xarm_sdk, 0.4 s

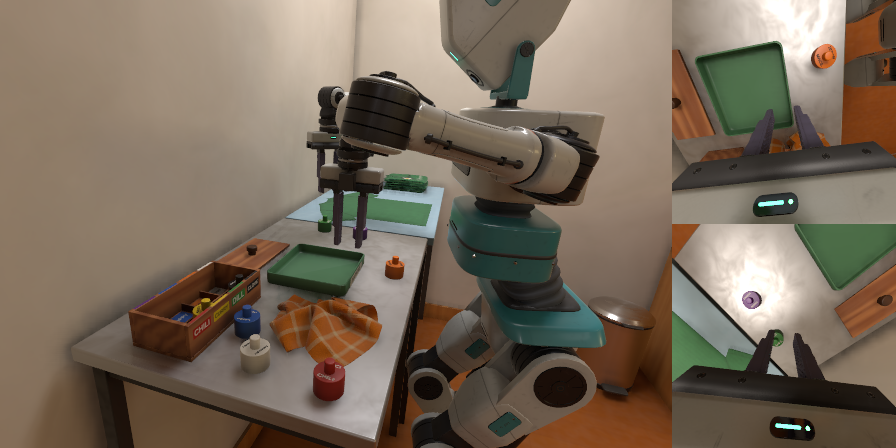R 476 -226 158, 0 0 -100, 84 54 0, 35. L 379 80 108, 0 1 -100, -98 18 0, 38. Base. Camera 310 847 396, 12 -94 -31, -99 -14 4
right.set_servo_cartesian([475.8, -225.8, 157.6, -179.8, 0.0, 122.7])
right.set_gripper_position(234)
left.set_servo_cartesian([379.1, 80.2, 108.4, -179.9, 0.4, -100.1])
left.set_gripper_position(249)
base.move(0.0, 0.0, 0.0)

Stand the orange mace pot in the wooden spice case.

right.set_servo_cartesian([475.9, -225.7, 157.8, -179.9, 0.0, 122.7])
left.set_servo_cartesian([293.4, 27.2, 103.4, -180.3, 0.1, -100.1])
left.set_gripper_position(289)
base.move(-0.1, 0.0, 0.0)
